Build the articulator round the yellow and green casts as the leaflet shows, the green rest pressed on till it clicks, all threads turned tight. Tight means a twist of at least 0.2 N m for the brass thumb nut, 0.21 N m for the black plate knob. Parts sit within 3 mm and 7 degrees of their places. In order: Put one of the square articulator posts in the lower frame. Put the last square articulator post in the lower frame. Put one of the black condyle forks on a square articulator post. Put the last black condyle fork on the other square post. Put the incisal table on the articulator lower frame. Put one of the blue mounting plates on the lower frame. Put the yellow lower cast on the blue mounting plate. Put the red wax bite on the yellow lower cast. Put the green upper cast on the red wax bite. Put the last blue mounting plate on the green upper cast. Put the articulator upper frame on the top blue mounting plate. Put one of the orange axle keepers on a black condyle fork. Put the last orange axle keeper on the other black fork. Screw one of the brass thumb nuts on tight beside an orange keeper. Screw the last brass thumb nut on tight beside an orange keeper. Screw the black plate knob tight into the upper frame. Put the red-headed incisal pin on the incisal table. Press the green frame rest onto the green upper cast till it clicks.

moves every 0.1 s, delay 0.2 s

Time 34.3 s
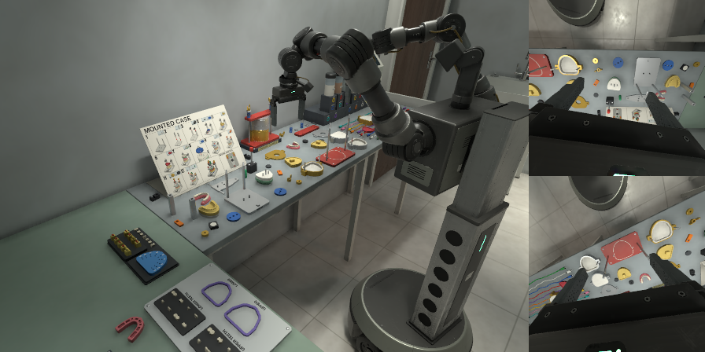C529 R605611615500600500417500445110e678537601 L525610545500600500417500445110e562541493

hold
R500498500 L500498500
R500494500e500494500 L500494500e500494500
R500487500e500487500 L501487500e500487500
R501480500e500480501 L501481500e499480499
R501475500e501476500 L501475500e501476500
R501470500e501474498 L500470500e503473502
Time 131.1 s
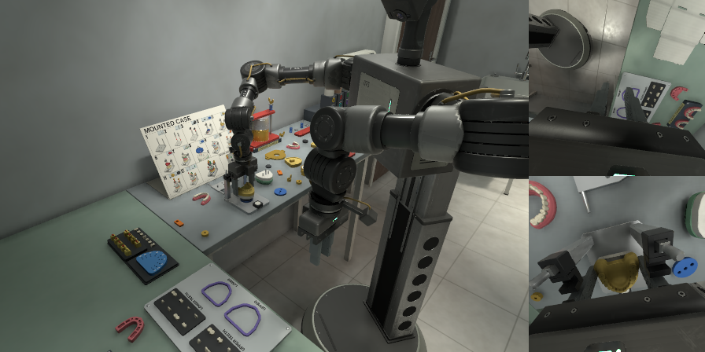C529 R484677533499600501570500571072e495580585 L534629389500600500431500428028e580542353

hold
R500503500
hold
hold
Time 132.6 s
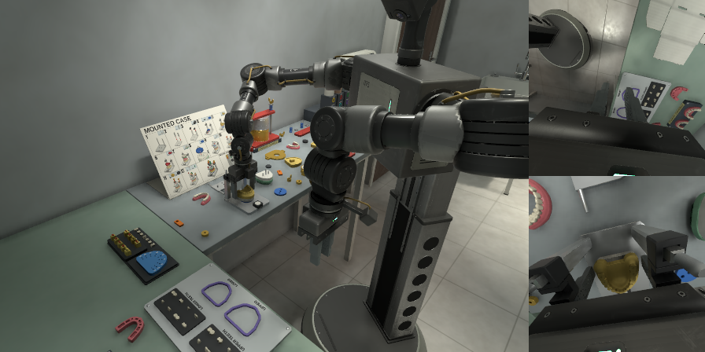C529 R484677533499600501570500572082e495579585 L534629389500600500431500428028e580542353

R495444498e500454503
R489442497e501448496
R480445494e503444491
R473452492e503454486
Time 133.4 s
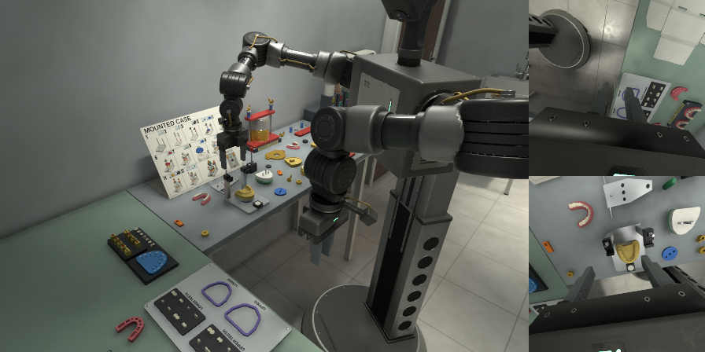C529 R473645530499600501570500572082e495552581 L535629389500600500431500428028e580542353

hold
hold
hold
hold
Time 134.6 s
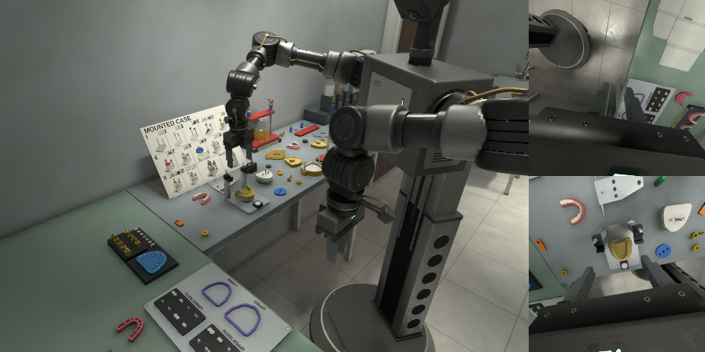C529 R486644533499600501570500572082e510552584 L549628392500600500430500428028e595542356

B502500482
B501500469
R503498503 L502497503 B500500457
R507496505 B500500447
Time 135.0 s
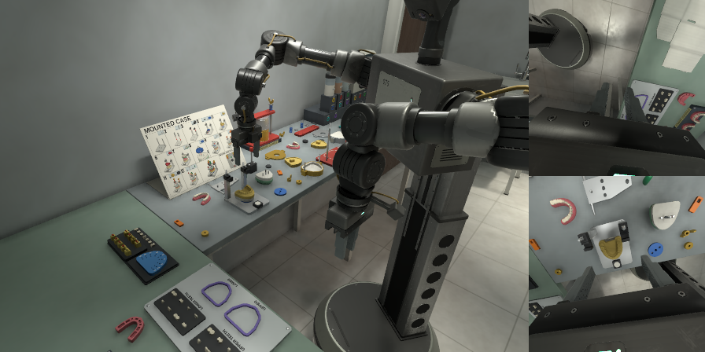C529 R487646539500600501573499568082e514552590 L542630395501600500427501431028e588542358

R503498504499501501500 B500500438
L498501501 B500500431
B500500425
R499501500 L498501501 B500500421
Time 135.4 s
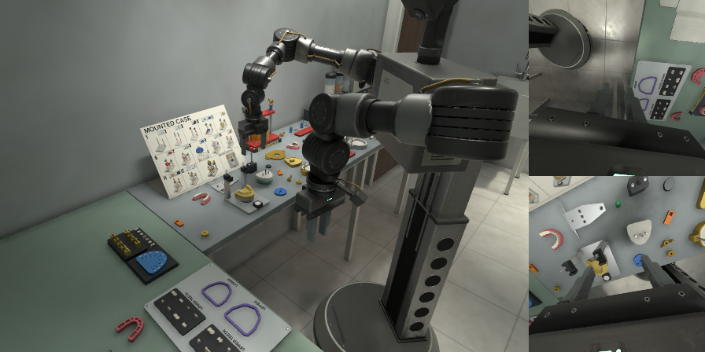C529 R496644562499600501583501556082e531552610 L530628411500600500418500443028e563542369

R503499501 B500500418
B500500418
B500500420
B500500422
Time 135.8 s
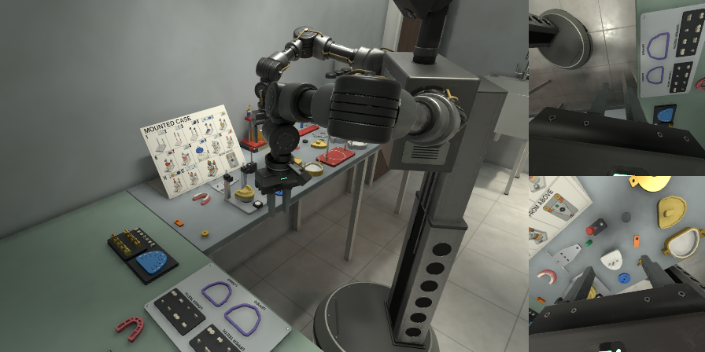C529 R511645592499600501593500536082e557552631 L510629437500600500407500463028e533542389

B500500428
B500500434
B500500443
R501499499 L501499499 B500500452
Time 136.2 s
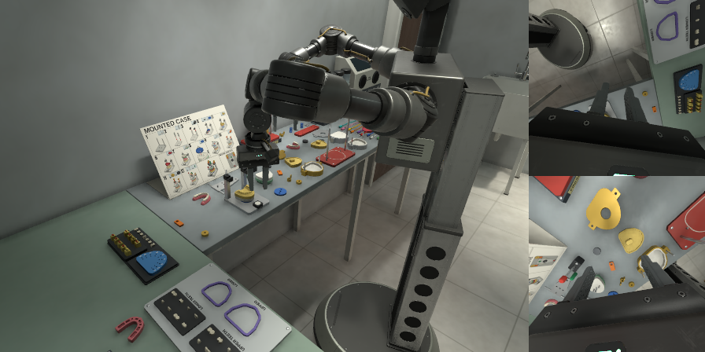C529 R532645616499600501599500515082e585552644 L497629466500600500401500484028e510542413

L500500498 B500500462
B500500474
R498500498 B500500486
R498500498 L500500497
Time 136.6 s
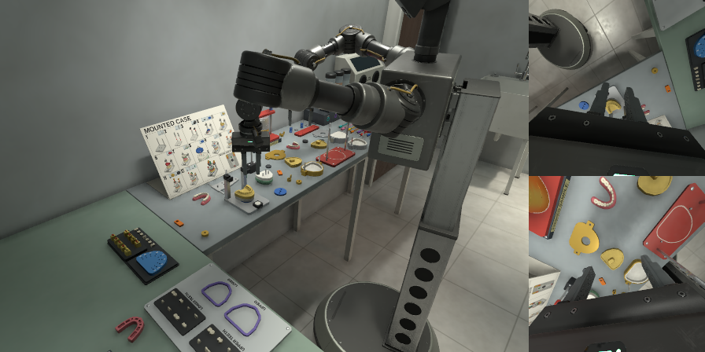C529 R548645629499600501600501502082e602552649 L494628484500600500400500497028e500542428

hold
hold
hold
hold
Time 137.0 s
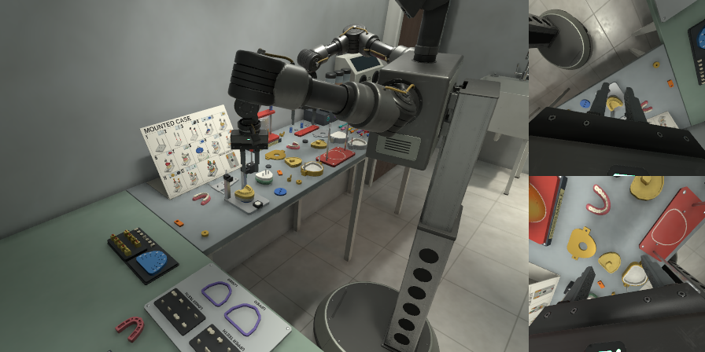C529 R549645629499600501600501500082e602552649 L493629486500600500400500499028e500542428

R506502505500501500508
R513503511500503499500
R525506520500505499500
R535508529500507500500
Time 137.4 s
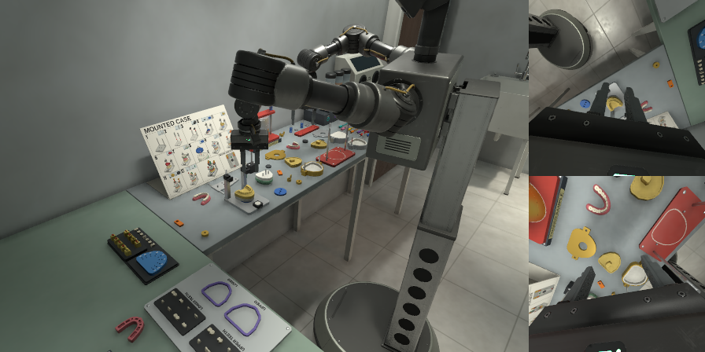C529 R550645630500600501600500499090e604553650 L493629486500600500400500499028e500542428

R547511538500509500500
R553512544500510500500
R557513546499511500500e559509522
R557513547500511500500e560507518
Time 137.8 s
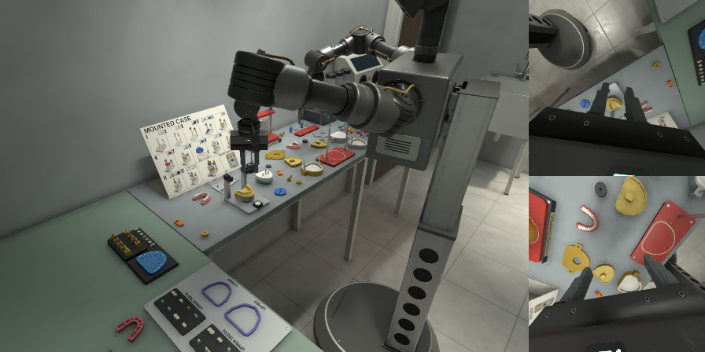C529 R567649644500600501599500488090e620556659 L493629486500600500400500499028e500542428

R556513546500511500500e560508514
R557513547500511500500e558511510
R556513547500511500500e558513507
R557513548500511500500e553510503
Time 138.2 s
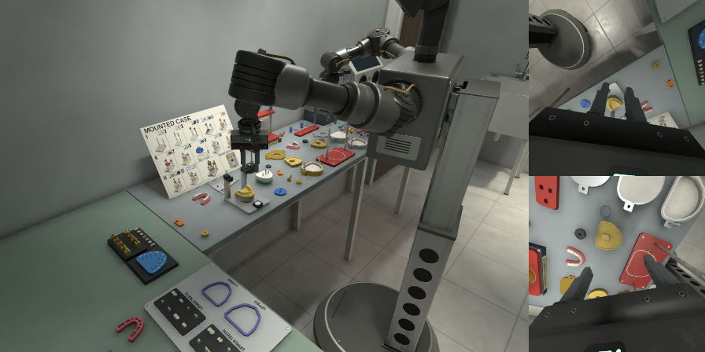C529 R585654660500600501597500476090e643559665 L493629486500600500400500499028e500542428

R557514546500511500500
R556513546500511500500
R557513546500511500500
R556513546501511500500
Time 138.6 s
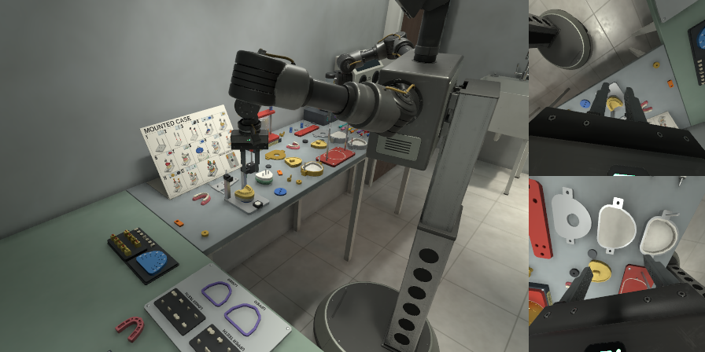C529 R607659678500600500592500462090e662564665 L493628486500600500400500499028e500542428

R557514547501511500500
R557514547500512499500
R557513548500512499500
R554513546500511500500e506514499 Le500499500
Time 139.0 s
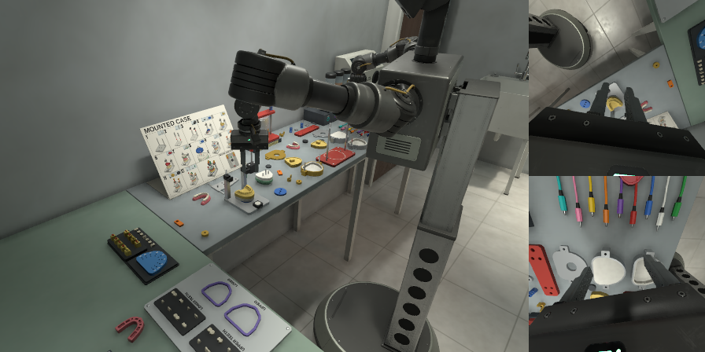C529 R628664695500600500586500449090e674569664 L493628486500600500400500499028e500542428

R552515543501510500500
R547519539501510500500
R535526530501507500500
R522531519501504500500
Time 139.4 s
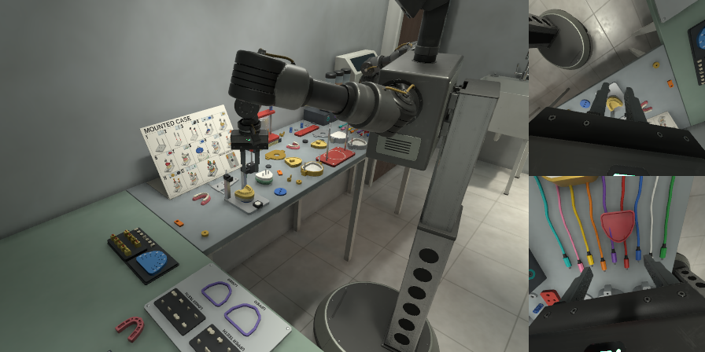C529 R651671714500600499576500436090e674574664 L493628486500600500400500499028e500542428

R509529509
R503522504
R500512501
R500505500
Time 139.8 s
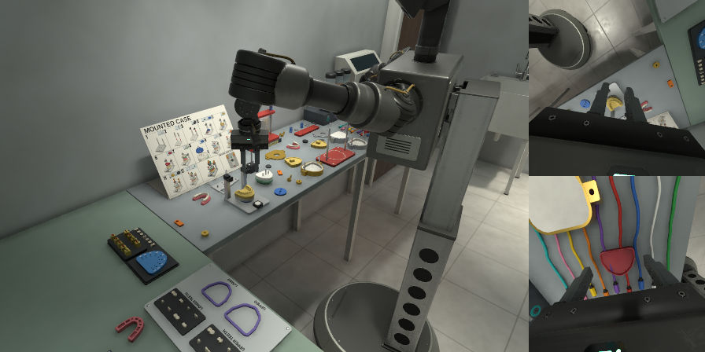C529 R657680719500600500574500433090e668581664 L493628486500600500400500499028e500542428

hold
hold
hold
R499503499499503500500
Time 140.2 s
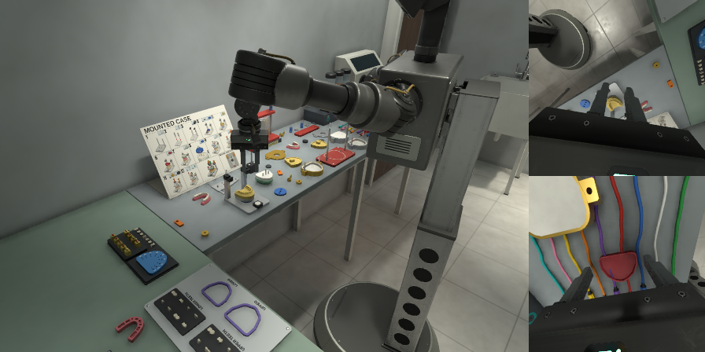C529 R657682719500600500574500433090e667582664 L493628486500600500400500499028e500542428

R500507497499505500500
R500511497
R500512498
R499511500
R500509500
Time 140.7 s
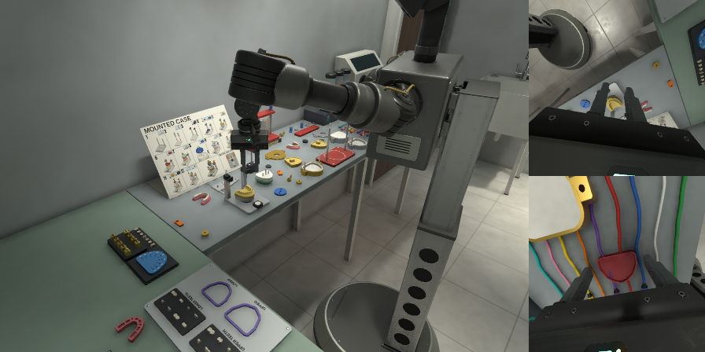C529 R657685719500600499571500430090e666585664 L493629486500600500400500499028e500542428

R500506500
hold
hold
R501500500500501500497
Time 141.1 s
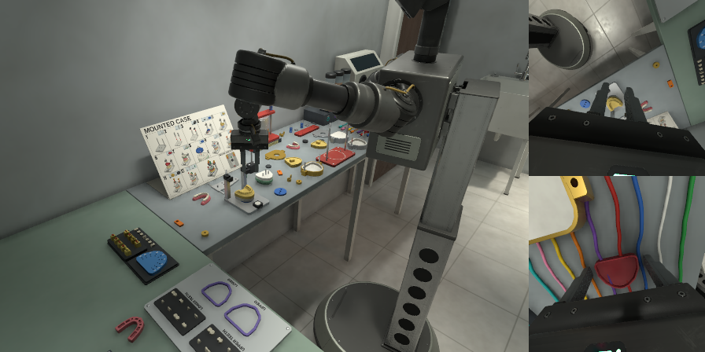C529 R657688719500600499571500430090e665587664 L493628486500600500400500499028e500542428

hold
hold
R500500500500500500497
hold
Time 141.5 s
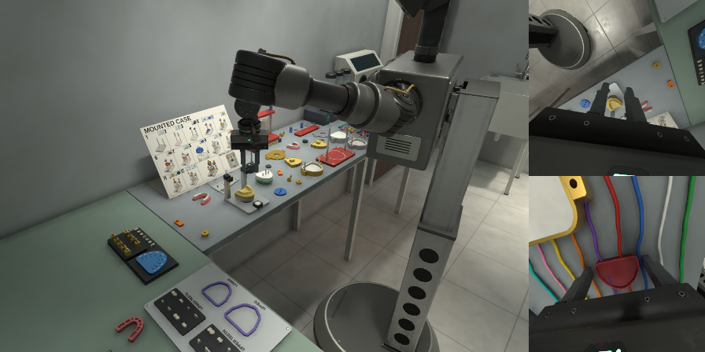C529 R657688719500600499571500429087e665587664 L493628486500600500400500499028e500542428

R500500499500500499497
hold
R500500499500500500497
R500500500
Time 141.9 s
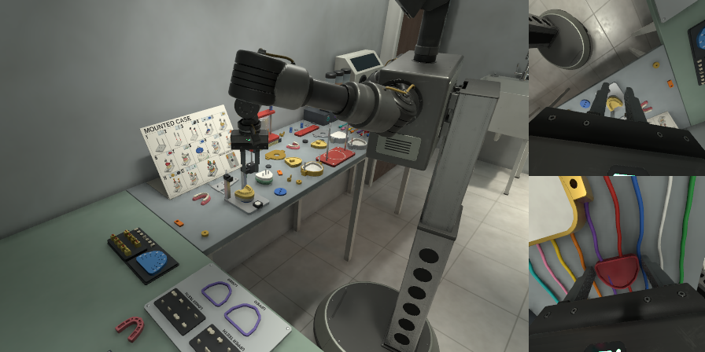C529 R657688719500600500571499429079e665587664 L493628486500600500400500499028e500542428

R500500500500499500497
hold
R500500500500500500497
hold
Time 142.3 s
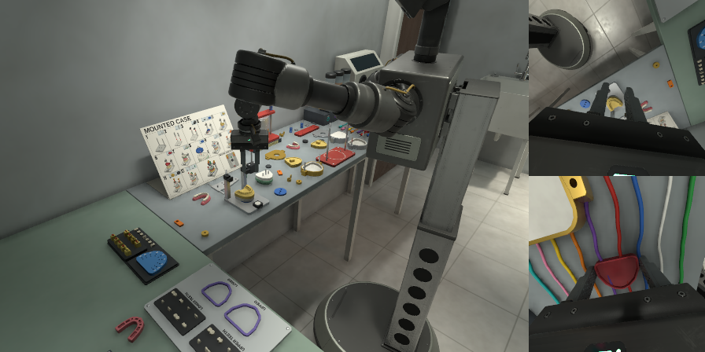C529 R657688719500600500571500430072e665587664 L493628486500600500400500499028e500542428

R500500500500500500497
hold
R500500500500500500497
hold
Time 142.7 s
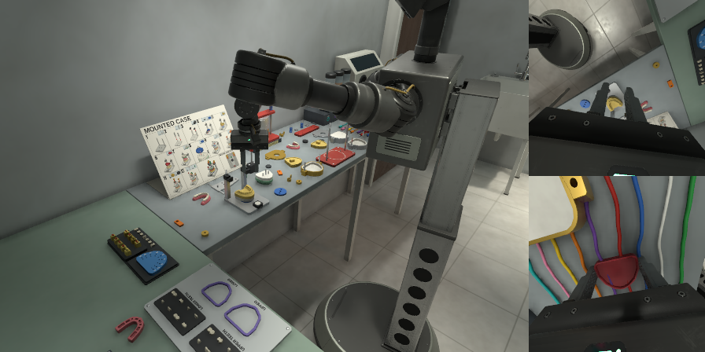C529 R657688719500600500571500429071e665587664 L493628486500600500400500499028e500542428

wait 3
R500493500
R500485500
R500473498
R500464495
R500455489
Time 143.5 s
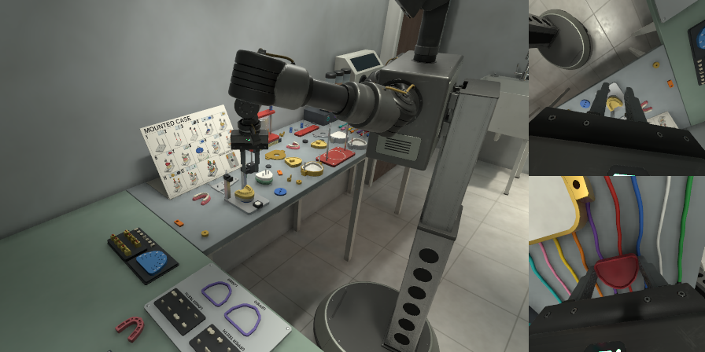C529 R657685719500600500571500429071e667583664 L493628486500600500400500499028e500542428

R499453482
R499458475
R500467473
R500482477
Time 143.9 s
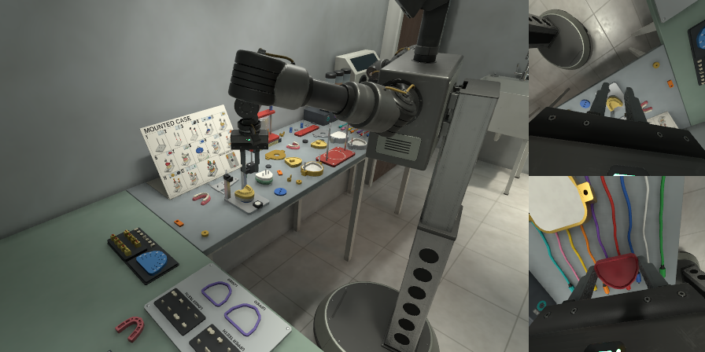C529 R657669714500600500571500429071e681573662 L493629486500600500400500499028e500542428

R499496485
R499504493
hold
R500501499
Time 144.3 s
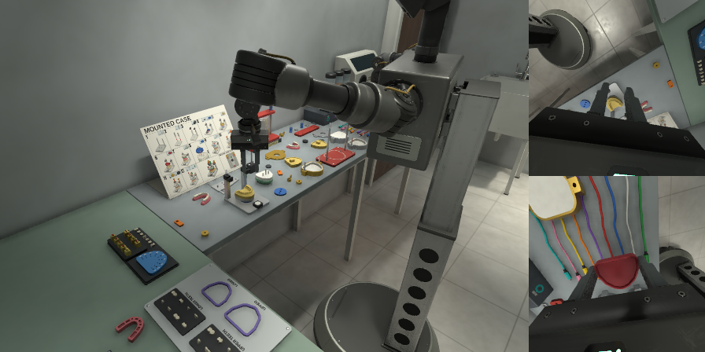C529 R657663707500600500571500429071e688572659 L493628486500600500400500499028e500542428

hold
hold
B500500503
B500500514
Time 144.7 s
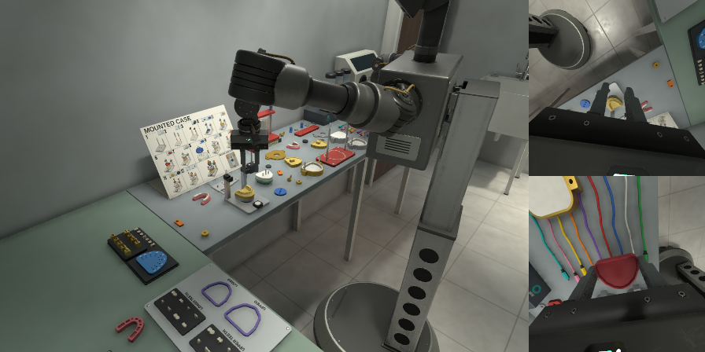C529 R657663706500600500571500429071e688572659 L493628486500600500400500499028e500542428

B500500530
R497499500 L500500498 B500500547
B500500559
L499501497 B500500568
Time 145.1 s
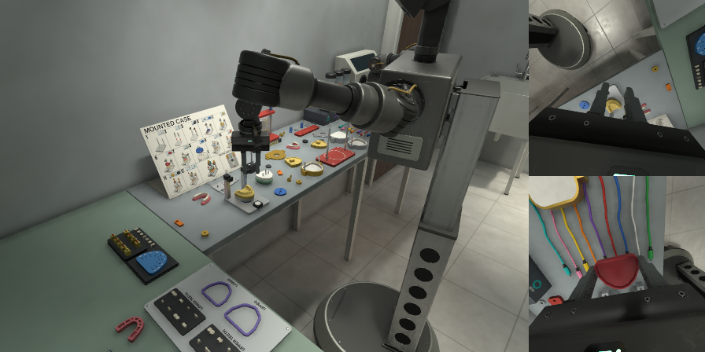C529 R646664708500600499575500433071e677572663 L495628478500600500400500493028e506542418

R499499499 L500501498 B500500573
B500500574
B500500572
B500500566
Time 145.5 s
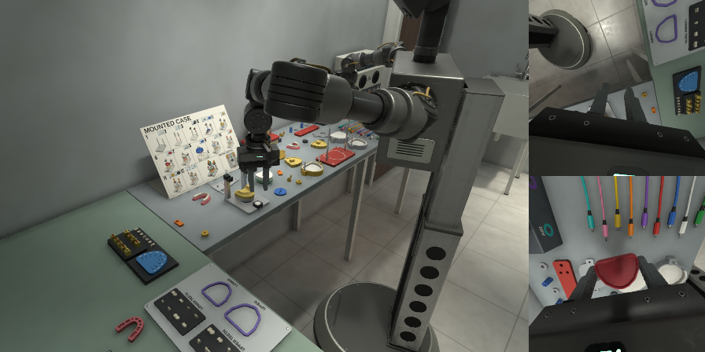C529 R600663705500600500587500452071e643572668 L504629447500600500404500471028e527542394

B500500555
B500500542
L500499501 B500500527
R502501501 L500499502
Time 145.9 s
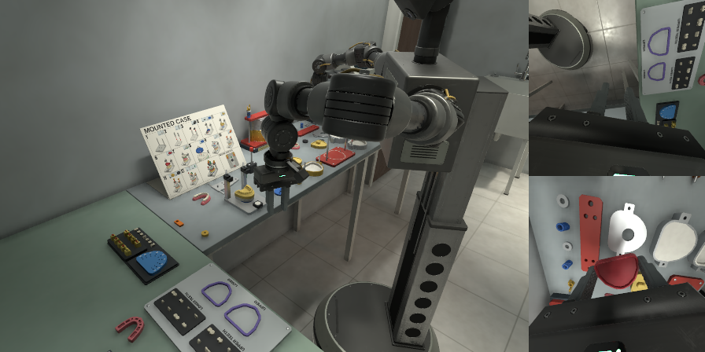C529 R570663697500600500594500466071e616572668 L515629428500600500410500457028e547542378

R503501502 L499499503
hold
hold
hold
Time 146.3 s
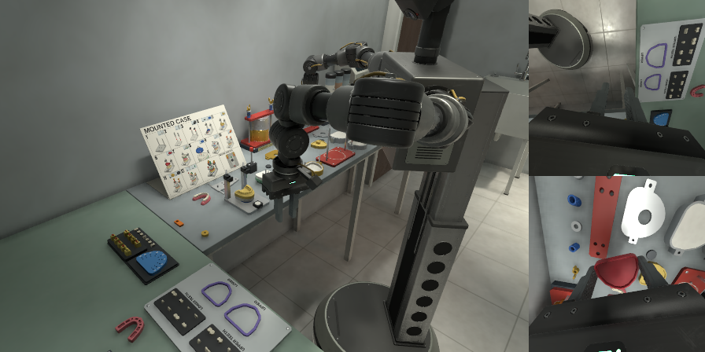C529 R565664696500600500595500469071e614572668 L517628425500600500411500454028e549542377

hold
hold
hold
R500500499
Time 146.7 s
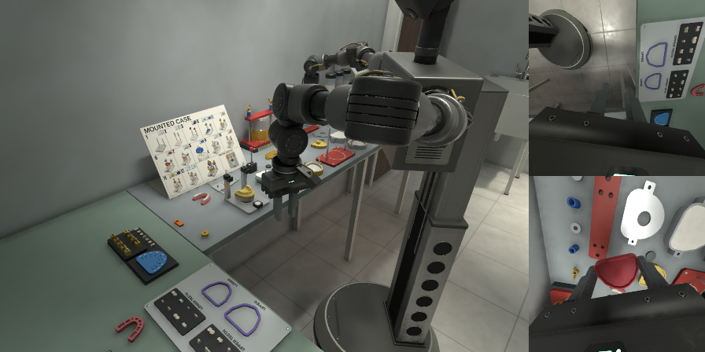C529 R565663696500600500595500468071e614572668 L517629425500600500411500454028e549542377

R497499493500499500500
R494497483500497500500
R488495467500494500500
R483493453500491500500
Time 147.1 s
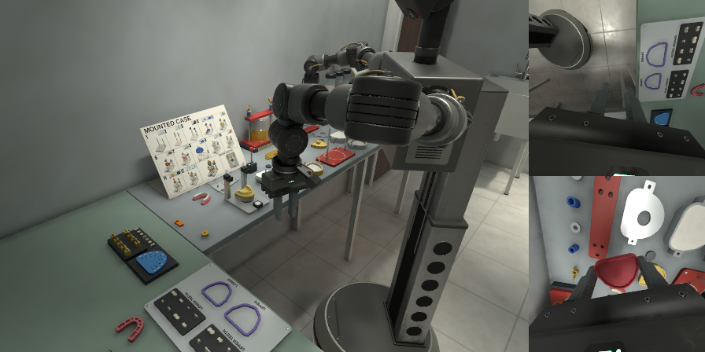C529 R564663693500600500595500470071e614572668 L517628425500600500411500454028e549542377

R478491440500489500500
R475490433500488500500
R474489427500487500500
R473489427499486500500e470493495
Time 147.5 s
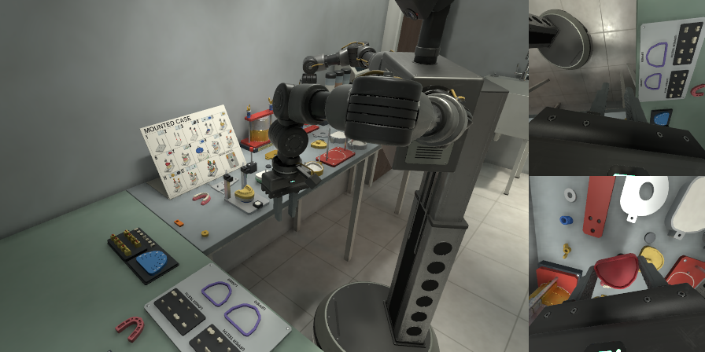C529 R558661676500600500598500480071e613572668 L517628425500600500411500454028e549542377

R473489426499486500500e462491493
R473490427499486500500e455490490
R473490426499487500500e447484485
R474490428500487499500e443482481
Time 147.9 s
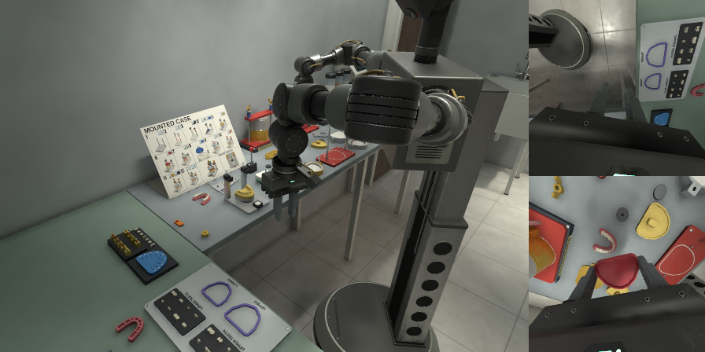C529 R548657648500600501600500498071e600569665 L517629425500600500411500454028e549542377

R473489427500487499500e438480475
R473490426500486500500e436479467
R472488426499486500500e436478460
R474490428500486500500
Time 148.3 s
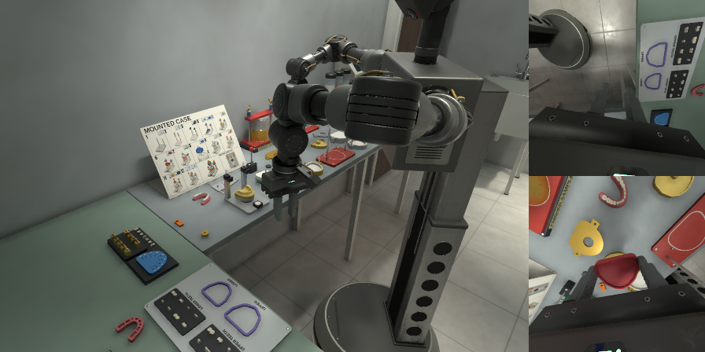C529 R538653621500600501599500515071e577561656 L517629425500600500411500454028e549542377

R473490428500487500500
R471492428500487500500
R468494429499487500500e449492441
R465496431499486500500
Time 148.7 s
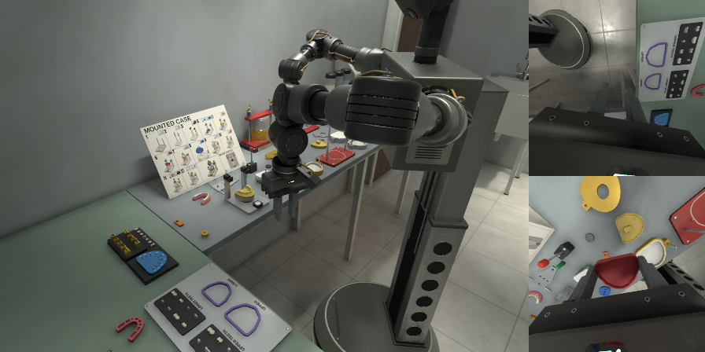C529 R528649593500600501594500533071e554556637 L517629425500600500411500454028e549542377

R461499432500486501500
R458502434500486501500
R455506436500486501500
R452508440500487501500
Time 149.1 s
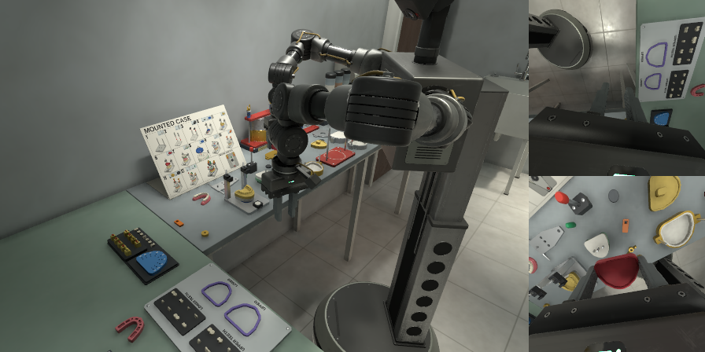C529 R514648567500600501587499549071e538555613 L517629425500600500411500454028e549542377

R450511442500487501500e478509425
R451513445500487501500e484510424
R459519454500489501500
R469526465500491501500
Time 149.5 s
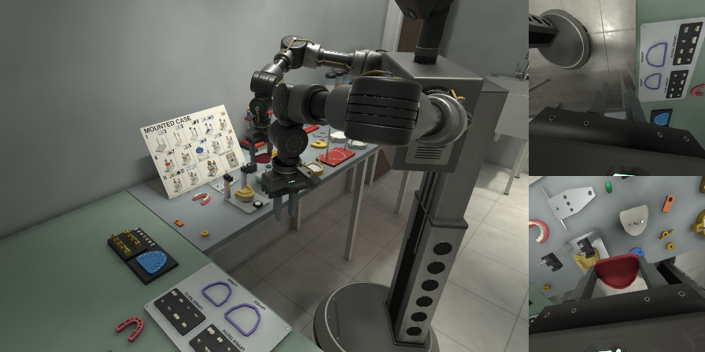C529 R496651544500600501577499564071e529559585 L517628425500600500411500454028e549542377

R481535481
R489539492
R495532500
R498521502
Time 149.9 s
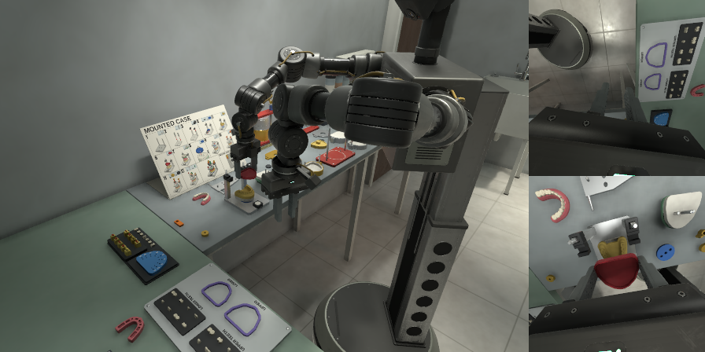C529 R486662531500600501570499571071e528569568 L517629425500600500411500454028e549542377

R500511501
R501508501
hold
R500502501
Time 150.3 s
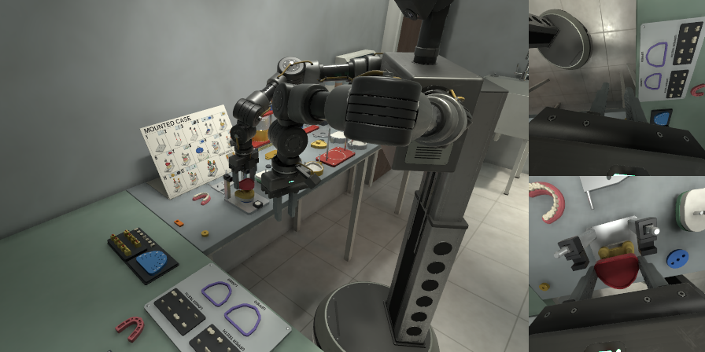C529 R485670531499600501570500571071e528573567 L517629425500600500411500454028e549542377

R500501501
hold
R500500500
hold
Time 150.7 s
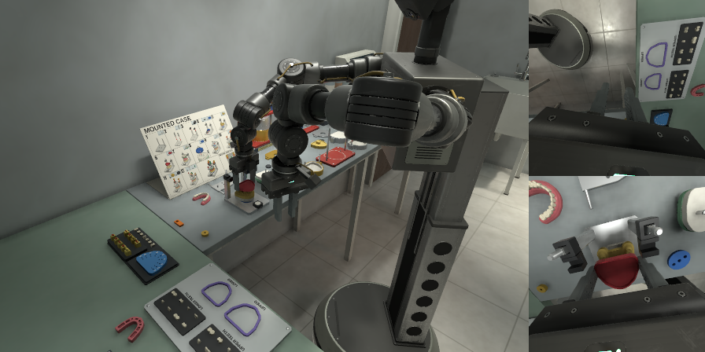C529 R485671531499600501570500571071e528574567 L517629425500600500411500454028e549542377

hold
R499501502
R498502503499500500500
R497503505
R497503504499500499500
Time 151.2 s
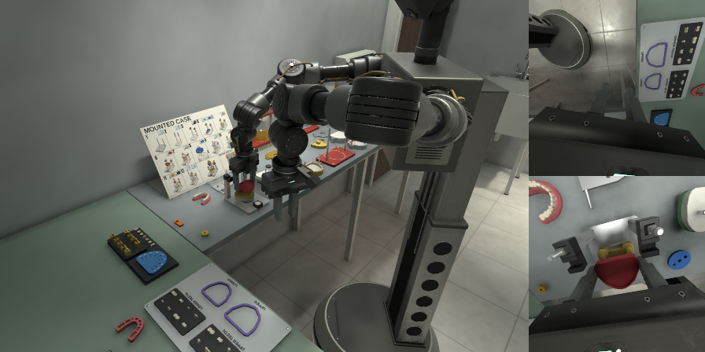C529 R485671532499600501570500571071e528574567 L517629425500600500411500454028e549542377

R498504503
R499505501
R500507500
R500509500
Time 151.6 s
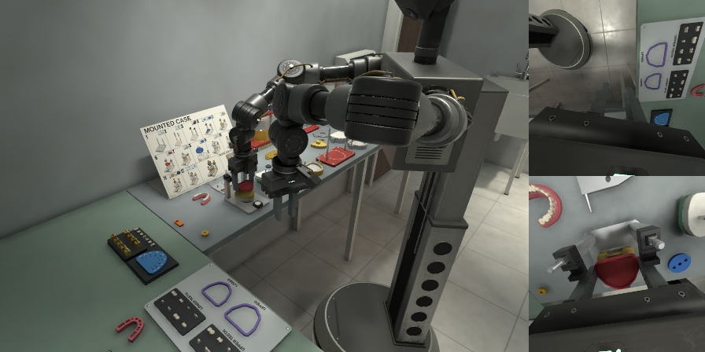C529 R484672533500600500570500571071e528576567 L517629425500600500411500454028e549542377

hold
R500503500
hold
hold
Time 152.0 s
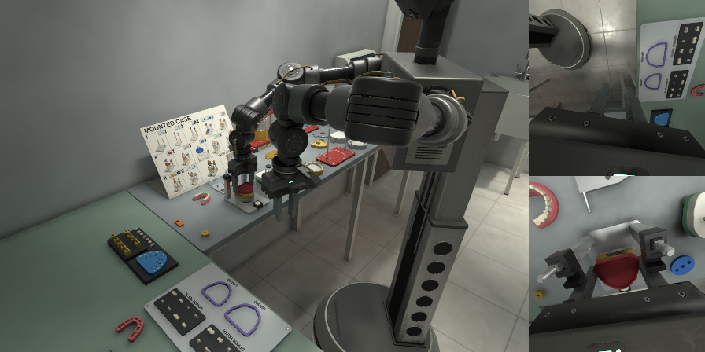C529 R484675533500600500570500571071e528577566 L517628425500600500411500454028e549542377

R500501500500500500510
hold
hold
hold
hold
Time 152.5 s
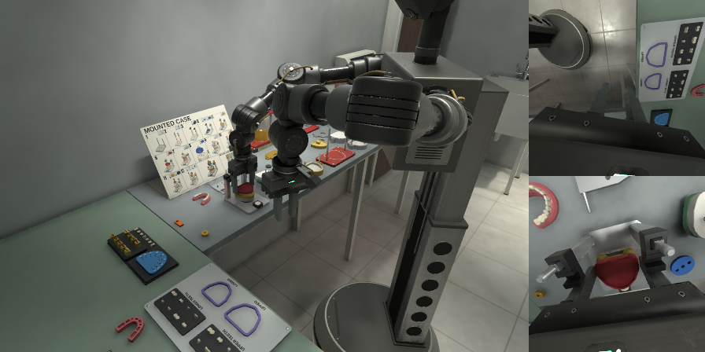C529 R484675533500600500570500571081e528578566 L517629425500600500411500454028e549542377

hold
R500492500
R500482500
R500466501
R502455503
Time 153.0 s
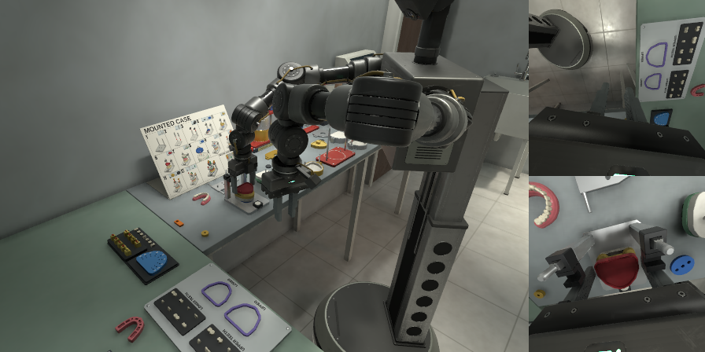C529 R484672533500600500570500571081e528576567 L517629425500600500411500454028e549542377

R508449513500506500500
R517451524500513500500
R527459541500522500500e508465561
R535468553499529499500e513470569
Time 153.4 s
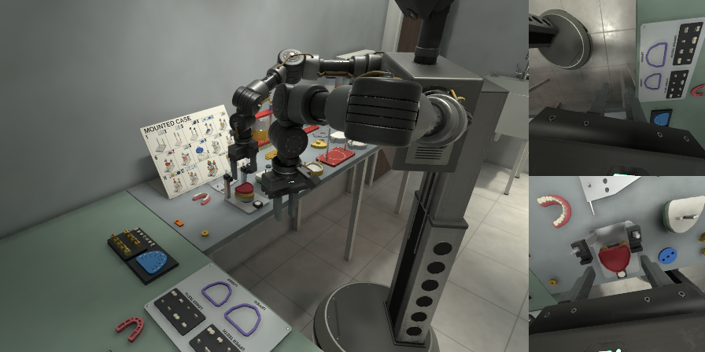C529 R487653538499600500577500564081e528563577 L517629425500600500411500454028e549542377

R541474562499534499500e520470573
R543476563500535499500e526474572
R543476563500535499500e531478569
R543477563500535499500e537476565
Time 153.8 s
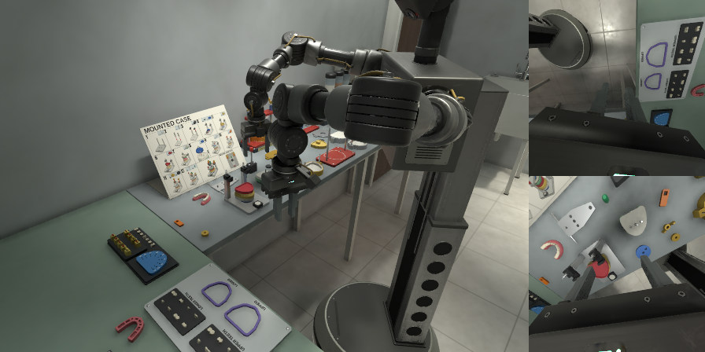C529 R500644558499600500595501531081e535552603 L517629425500600500411500454028e549542377

R543477563500535499500e542478563
R544477563500535499500e547482560
R544476564500535499500e552482556
R542478562500534499500e556482551
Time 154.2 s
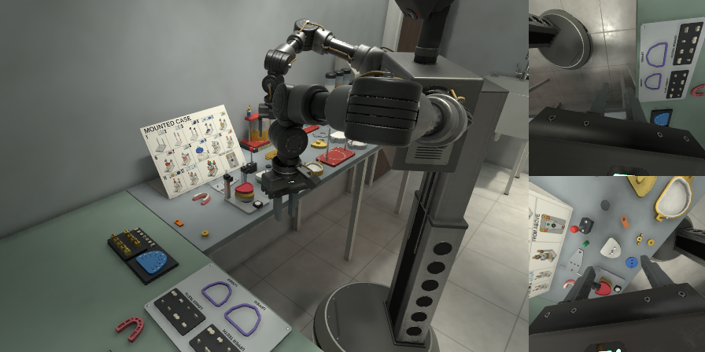C529 R516634581499600500599501487081e550544628 L517629425500600500411500454028e549542377

R539481557500532499500e555488545
R535487550500528499500e550498539
R525497536500520499500e534505527
R514506522500513499500
